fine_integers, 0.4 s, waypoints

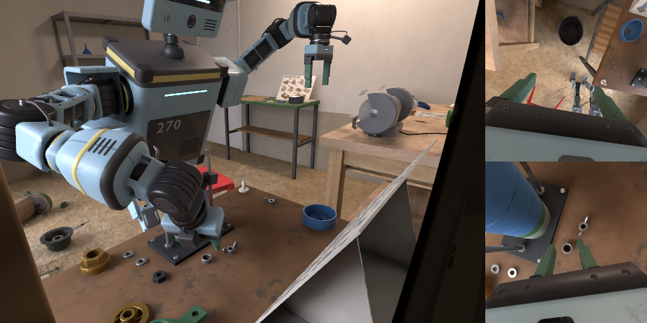R 527 -249 50, -24 42 -87, 86 51 1, 40. L 455 335 349, 0 0 -100, 0 -100 0, 110. Base. Camera 935 -555 422, -65 68 -34, 73 68 -2
52670,-24865,4988,-13296,-23303,-3550,4039,45522,33494,34933,31415,11,9,11000,0,0,0

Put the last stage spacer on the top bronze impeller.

52479,-24878,1710,-13292,-23264,-3561,4039,45521,33491,34930,31417,10,7,11000,-18,-13,0
